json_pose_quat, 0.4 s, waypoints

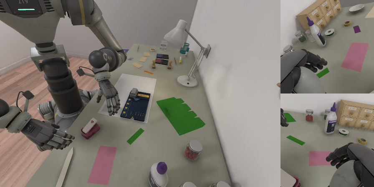R 476 -11 120, -23 45 -86, 89 46 0, 73, tips 13 -3 105, 17 82 106, 3 82 106, -10 81 102, -23 80 90. L 434 159 139, 8 -25 -96, -96 -29 0, 81, tips 13 11 103, 18 -89 104, 4 -90 105, -11 -90 102, -24 -88 86. Camera 836 83 545, -65 41 -64, 49 87 5
{"right": {"position": [0.476, -0.011, 0.120], "rotation": [0.223, -0.501, -0.825, -0.134], "gripper": 0.073, "thumb": [0.013, -0.003, 0.105], "index": [0.017, 0.082, 0.106], "middle": [0.003, 0.082, 0.106], "ring": [-0.010, 0.081, 0.102], "little": [-0.023, 0.080, 0.090]}, "left": {"position": [0.434, 0.159, 0.139], "rotation": [0.079, 0.796, -0.590, 0.106], "gripper": 0.081, "thumb": [0.013, 0.011, 0.103], "index": [0.018, -0.089, 0.104], "middle": [0.004, -0.090, 0.105], "ring": [-0.011, -0.090, 0.102], "little": [-0.024, -0.088, 0.086]}}

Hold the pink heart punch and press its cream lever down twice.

{"done": true}
